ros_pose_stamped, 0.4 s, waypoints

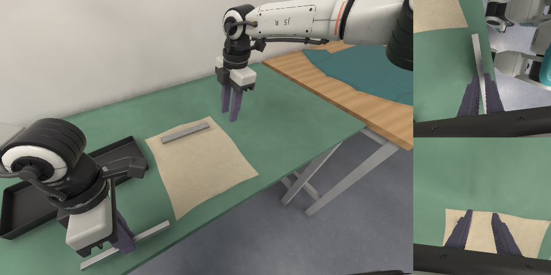R 584 -133 82, 0 0 -100, -94 -35 0, 40. L 248 147 35, -20 -7 -98, -92 -34 21, 11. Base. Camera 149 -9 452, 67 -8 -74, -11 -99 0
right_pose: {position: {x: 0.5838, y: -0.1331, z: 0.0817}, orientation: {x: 0.822, y: -0.569, z: 0.000, w: 0.001}}
right_gripper: {position: 0.0403}
left_pose: {position: {x: 0.2477, y: 0.1473, z: 0.0354}, orientation: {x: 0.816, y: -0.568, z: -0.061, w: 0.085}}
left_gripper: {position: 0.0114}
base: {forward: 0.0000, left: 0.0000, turn_left: 0.000}

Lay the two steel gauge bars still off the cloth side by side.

right_pose: {position: {x: 0.5836, y: -0.1330, z: 0.0822}, orientation: {x: 0.822, y: -0.569, z: 0.000, w: 0.001}}
left_pose: {position: {x: 0.3052, y: 0.2006, z: 0.0659}, orientation: {x: 0.811, y: -0.579, z: -0.050, w: 0.070}}
left_gripper: {position: 0.0000}
base: {forward: 0.0001, left: 0.0000, turn_left: 0.000}
